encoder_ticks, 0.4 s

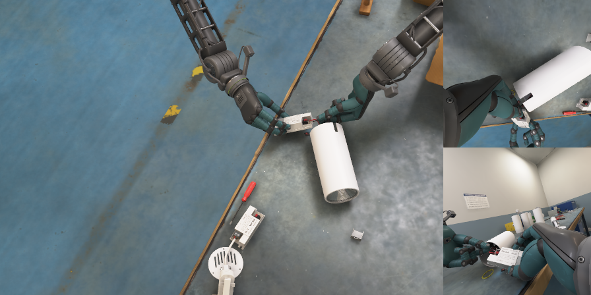R joints 31 2 -72 51 11 21 73, 488 208 37, -5 89 -46, 87 26 41, 34, tips 15 22 124, 23 71 125, 7 71 125, -10 44 56. L joints 18 74 -59 105 83 -22 143, 460 298 68, 60 -76 -26, 11 -25 96, 0, tips 15 -42 125, 16 -52 126, 7 -44 68, -10 -41 61. Torso joints 409. Base. Camera 1242 498 1352, -42 -27 -87, -42 90 -8
2401,2070,1228,2627,2177,2285,2875,34,15,22,124,23,71,125,7,71,125,-10,44,56,2256,2893,1374,3248,2988,1796,3673,0,15,-42,125,16,-52,126,7,-44,68,-10,-41,61,409,0,0,2048

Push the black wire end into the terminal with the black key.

2401,2070,1228,2627,2177,2286,2876,19,19,60,109,21,51,119,6,52,117,-10,44,56,2257,2887,1373,3246,2978,1794,3681,0,15,-49,123,18,-44,123,6,-44,68,-10,-41,61,409,0,0,2048
